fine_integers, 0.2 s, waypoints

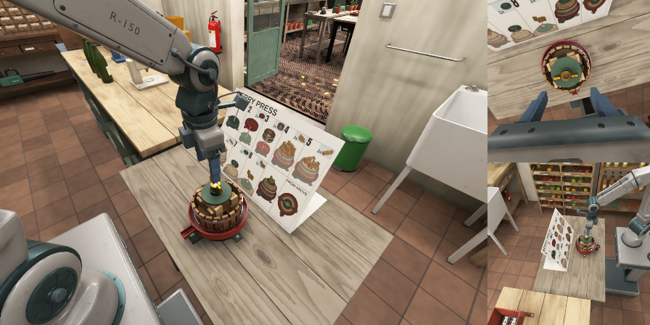R 404 56 234, 0 0 -100, -19 -98 0, 75. Base. Camera 222 -280 582, 49 56 -67, 76 -65 0
40357,5586,23440,31247,-3039,2,7516,0,0,0

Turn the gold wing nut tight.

37184,5026,25433,31237,-3034,-44,7516,-5,0,2
